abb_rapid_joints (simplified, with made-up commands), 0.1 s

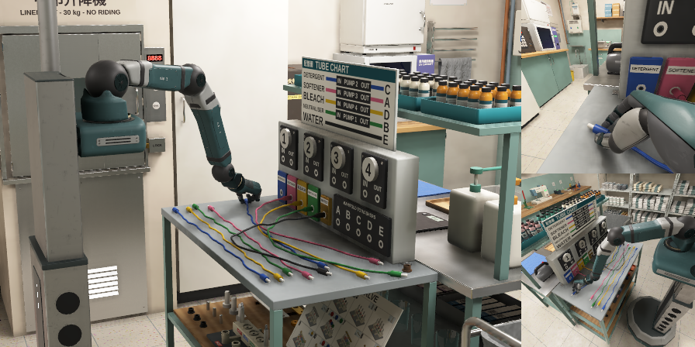R joints -31 88 71 -32 55, 628 381 13, 12 64 -76, 99 -17 1, 4, tips 17 32 124, 16 59 126, 6 44 74. Torso joints 880. Camera -388 -2023 707, 40 89 -22, 91 -41 0
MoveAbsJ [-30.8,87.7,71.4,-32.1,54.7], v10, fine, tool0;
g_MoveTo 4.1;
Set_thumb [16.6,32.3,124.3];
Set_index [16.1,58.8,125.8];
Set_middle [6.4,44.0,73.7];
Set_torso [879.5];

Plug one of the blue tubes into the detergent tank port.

MoveAbsJ [-30.8,88.1,71.0,-31.7,54.6], v40, fine, tool0;
g_MoveTo 0.0;
Set_thumb [18.5,60.4,112.3];
Set_index [21.2,33.3,113.3];
Set_middle [6.3,43.9,71.2];
